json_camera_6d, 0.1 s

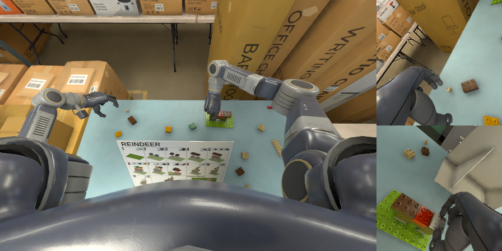R 136 -69 738, 1 33 94, -10 94 -33, 16, tips 16 25 106, 18 67 108, 6 45 63, -10 43 56, -22 42 50. L -399 -79 686, 0 41 91, -57 75 -34, 60, tips 15 -9 124, 24 -84 126, 6 -84 125, -10 -40 66, -22 -39 59. Base. Head 0 66. Camera 1509, 0 -41 -91
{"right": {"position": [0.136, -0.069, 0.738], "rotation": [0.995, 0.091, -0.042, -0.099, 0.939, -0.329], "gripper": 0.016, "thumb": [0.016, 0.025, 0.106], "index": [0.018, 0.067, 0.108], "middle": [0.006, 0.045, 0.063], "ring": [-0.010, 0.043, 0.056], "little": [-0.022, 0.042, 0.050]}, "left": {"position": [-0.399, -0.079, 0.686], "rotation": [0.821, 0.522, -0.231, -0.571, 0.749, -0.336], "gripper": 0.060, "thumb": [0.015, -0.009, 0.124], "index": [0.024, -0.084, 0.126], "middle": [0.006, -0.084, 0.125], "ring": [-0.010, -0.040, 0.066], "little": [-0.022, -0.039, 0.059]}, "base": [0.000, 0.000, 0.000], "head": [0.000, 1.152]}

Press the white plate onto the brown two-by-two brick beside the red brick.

{"right": {"position": [0.136, -0.068, 0.739], "rotation": [0.995, 0.091, -0.042, -0.099, 0.939, -0.329], "gripper": 0.001, "thumb": [0.015, 0.027, 0.105], "index": [0.018, 0.063, 0.107], "middle": [0.006, 0.045, 0.063], "ring": [-0.010, 0.044, 0.055], "little": [-0.021, 0.041, 0.051]}, "left": {"position": [-0.399, -0.079, 0.686], "rotation": [0.821, 0.522, -0.231, -0.571, 0.749, -0.337], "gripper": 0.060, "thumb": [0.015, -0.009, 0.124], "index": [0.024, -0.084, 0.125], "middle": [0.006, -0.084, 0.125], "ring": [-0.010, -0.040, 0.066], "little": [-0.021, -0.039, 0.059]}, "base": [0.000, 0.000, 0.000], "head": [0.000, 1.151]}
